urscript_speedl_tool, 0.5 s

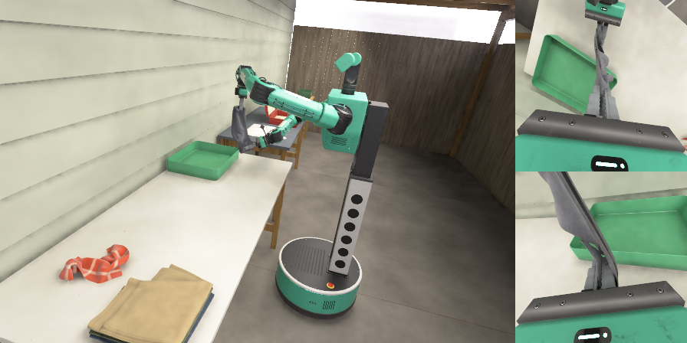R -6 653 1864, -89 44 -7, -6 3 100, 4. L -64 385 1811, -5 99 11, 12 11 -99, 6. Base. Camera 845, 4 40 92, 100 -10 0

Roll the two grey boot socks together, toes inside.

speedl(in_tool([-0.001, 0.000, 0.000, 0.00, 0.00, 0.55]), a=5) # right
rq_move(246) # right
speedl(in_tool([0.008, 0.013, 0.014, 0.02, 0.02, -0.02]), a=5) # left
rq_move(243) # left
set_base([0.000, 0.000, 0.000])
